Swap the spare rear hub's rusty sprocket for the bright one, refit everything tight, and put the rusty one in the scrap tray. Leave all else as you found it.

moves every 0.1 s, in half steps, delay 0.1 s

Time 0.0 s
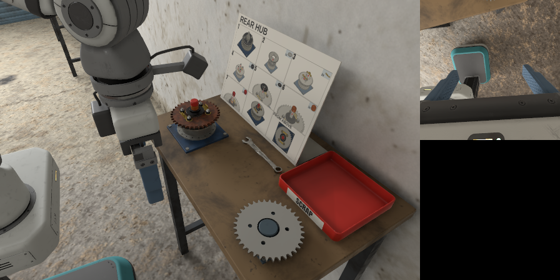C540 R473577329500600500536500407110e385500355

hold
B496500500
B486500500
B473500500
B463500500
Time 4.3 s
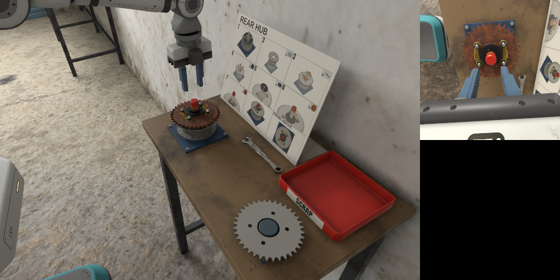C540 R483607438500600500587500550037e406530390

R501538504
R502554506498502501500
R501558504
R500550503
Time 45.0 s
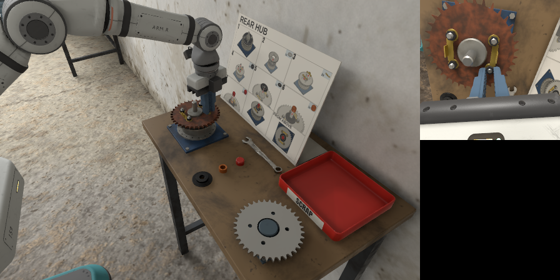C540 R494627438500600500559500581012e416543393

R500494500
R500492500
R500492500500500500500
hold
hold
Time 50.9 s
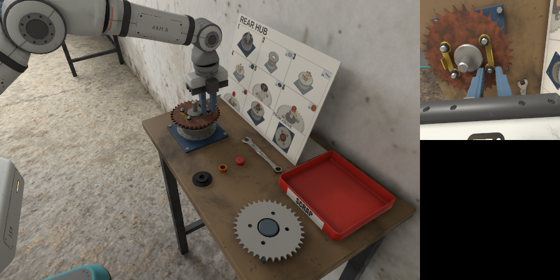C540 R493627437500600500597500524018e416542393

R500500500500516500500
R503498500500440500500
R503498500500398500500
R504500502500390500500
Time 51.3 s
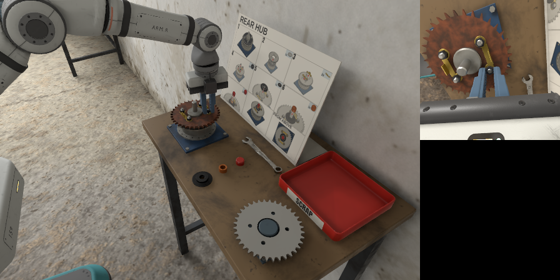C540 R493627437500600500593500536013e416542393

R504500502500390500500
R502498503500398500500
R501496502500434500500
R500492500502474499500
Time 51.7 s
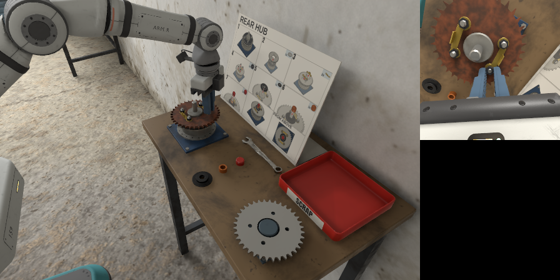C540 R494627438500600499544500590013e416543393

hold
R500492500500500500500
hold
hold
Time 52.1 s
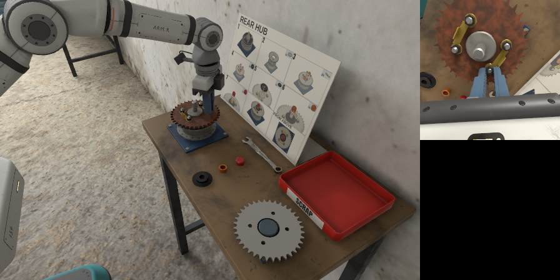C540 R494627438500600500539500592013e416543393

R499496498500512500510
R499500498500528500506
R499500498500558500500
R498500497500584500500
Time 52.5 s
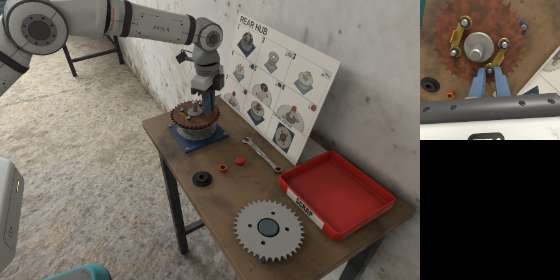C540 R494627438500600500551500586018e416543393

R496502495500596500500
R495500496500600500500
R494500499500600500500
R496500501500586500491
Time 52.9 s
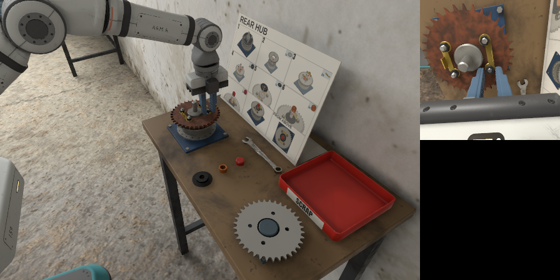C540 R493627437500600500594500533019e416542393

R500500500500516500500
R503498500500440500500
R503498500500398500500
R504498502500390500497
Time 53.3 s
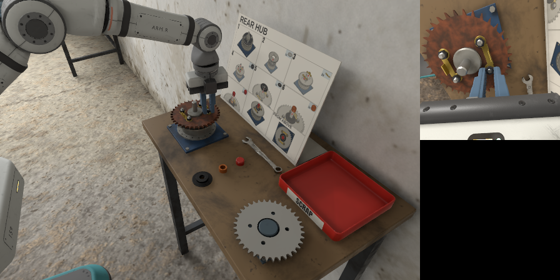C540 R493627437500600500593500537013e416542393

R504498502500390500497
R502498503500398500497
R501496502500434500497
R500492500502474499505
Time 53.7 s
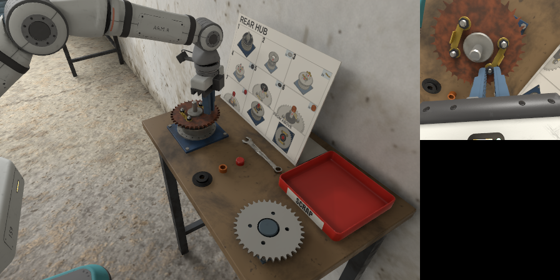C540 R494627438500600500541500591013e417543393

hold
R500496500500500500500
hold
hold
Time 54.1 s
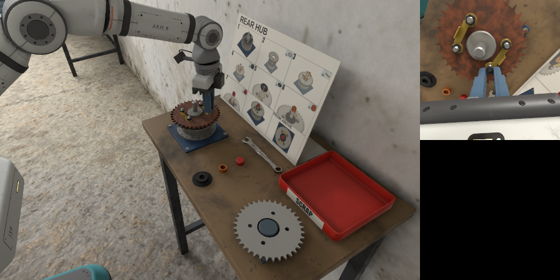C540 R494626438500600500539500592012e416543393

hold
hold
R504484495500506500500
R511472484500514500500
R535476459500538500500
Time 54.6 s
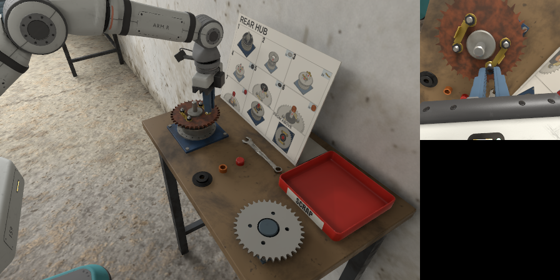C540 R495624437500600500542500591012e416543393

R555496440500562500500
R565524430500572500500
R561548430500568500500
R550568443500550500500
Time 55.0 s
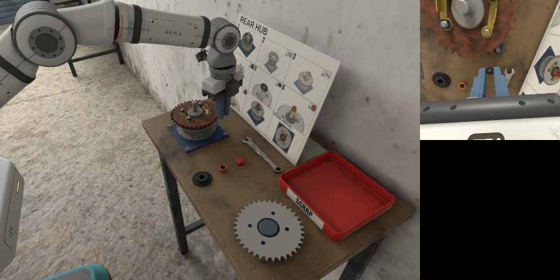C540 R507627423500600500579500561012e424549387

R536582458500532500500
R521582477499516498500
R510570490
R502550496
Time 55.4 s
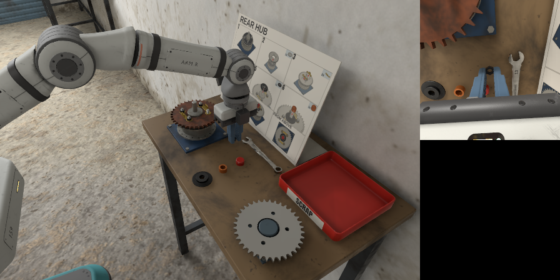C540 R512642418500600500588500548012e429557385

R499536498500500500510
R500518500500500500509
hold
R500500500
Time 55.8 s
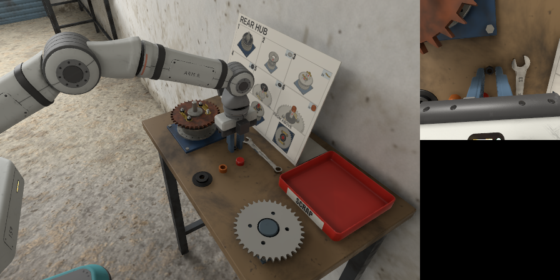C540 R513648417500600500588500548022e430560385

hold
hold
R500478500
R497452500500502500500
R491422504500508500500
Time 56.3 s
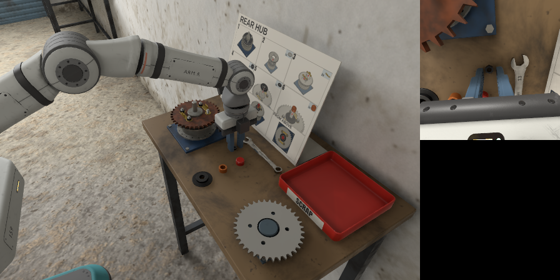C540 R513646417500600500588500548021e430560385

R483404510500518500500
R468398521500540500500
R453402530500562500500
R435418540500582500500
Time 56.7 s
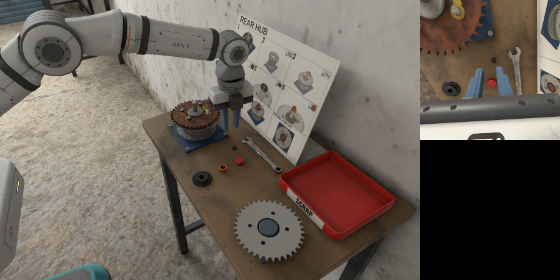C540 R506624421501600500597499522021e423546385

R426436547500596500500
R422458550498604501500
R421476551500606503500
R416496552501604502500
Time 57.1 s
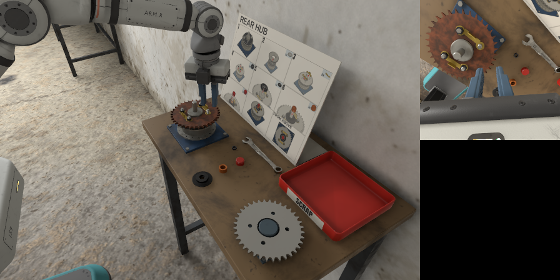C540 R490614431500600500588500453021e411534388

R415512553500598500500
R427534546500574500500
R448552534500546500500
R473554517501522502500
